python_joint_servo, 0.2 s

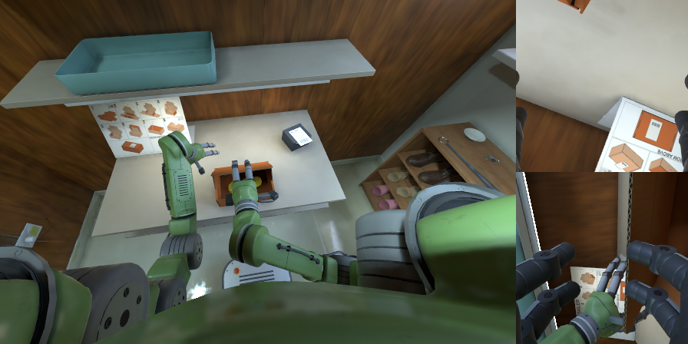R joints -68 -36 38 124 87 103 16, 395 0 299, 94 0 -34, -34 0 -94, 40, tips 18 -28 147, 18 28 146, -18 28 146, -18 -28 147. L joints -2 -3 33 94 142 116 76, 581 179 156, 48 -3 -88, -33 92 -22, 126, tips 19 74 146, 18 -74 147, -18 -74 147, -18 74 147. Torso joints 748. Base. Camera 99 -8 779, 51 -7 -86, -14 -99 0
right.servo_j([-1.192, -0.628, 0.672, 2.170, 1.514, 1.804, 0.277])
right.gripper.move(0.040)
right.move_thumb(0.018, -0.028, 0.147)
right.move_index(0.018, 0.028, 0.146)
right.move_middle(-0.018, 0.028, 0.146)
right.move_ring(-0.018, -0.028, 0.147)
left.servo_j([-0.029, -0.059, 0.580, 1.638, 2.483, 2.032, 1.321])
left.gripper.move(0.126)
left.move_thumb(0.019, 0.074, 0.146)
left.move_index(0.018, -0.074, 0.147)
left.move_middle(-0.018, -0.074, 0.147)
left.move_ring(-0.018, 0.074, 0.147)
torso.move(0.748)
base.move(0.000, 0.000, 0.000)

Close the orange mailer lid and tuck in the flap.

right.servo_j([-1.194, -0.632, 0.670, 2.175, 1.515, 1.802, 0.281])
left.servo_j([-0.063, 0.119, 0.567, 1.417, 2.581, 2.155, 1.145])
left.move_middle(-0.018, -0.073, 0.147)
